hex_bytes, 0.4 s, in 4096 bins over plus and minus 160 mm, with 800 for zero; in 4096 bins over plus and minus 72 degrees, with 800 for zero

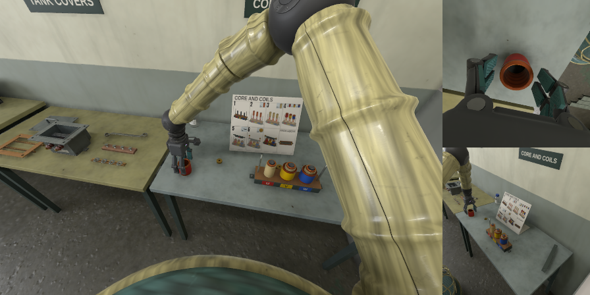R -169 588 520, 0 100 0, -19 -1 -98, 79. Base. Camera 641, 0 68 73, 100 0 0

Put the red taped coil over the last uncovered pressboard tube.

8007FC8108008008004B5800800800
